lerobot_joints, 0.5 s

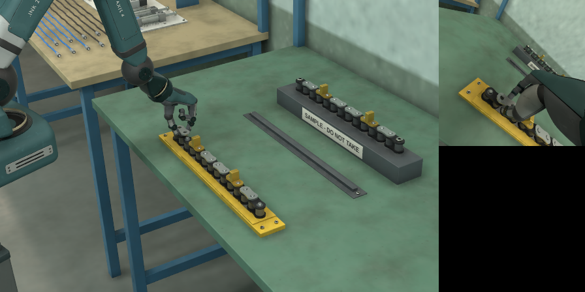R joints 12 33 133 -23 5, 509 -74 69, 2 5 -100, 96 -27 0, 10, tips 15 30 124, 16 64 125, 6 45 62. Torso joints 743. Base. Camera -559 -1305 950, 60 62 -50, 70 -72 -5
{"j1.pos": 11.6, "j2.pos": 33.0, "j3.pos": 132.9, "j4.pos": -23.1, "j5.pos": 4.9, "grip.pos": 10, "thumb_x.pos": 15.2, "thumb_y.pos": 29.9, "thumb_z.pos": 124.1, "index_x.pos": 15.6, "index_y.pos": 64.3, "index_z.pos": 125.2, "middle_x.pos": 6.4, "middle_y.pos": 45.0, "middle_z.pos": 62.3, "t1.pos": 742.9, "forward.pos": 0.0, "left.pos": 0.0, "turn_left.pos": 0.0}

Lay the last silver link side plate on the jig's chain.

{"j1.pos": 12.1, "j2.pos": 34.4, "j3.pos": 132.2, "j4.pos": -24.2, "j5.pos": 4.3, "grip.pos": 0, "thumb_x.pos": 15.9, "thumb_y.pos": 37.3, "thumb_z.pos": 122.1, "index_x.pos": 16.3, "index_y.pos": 57.1, "index_z.pos": 123.0, "middle_x.pos": 6.4, "middle_y.pos": 45.0, "middle_z.pos": 62.2, "t1.pos": 743.0, "forward.pos": -0.1, "left.pos": 0.0, "turn_left.pos": 0.0}
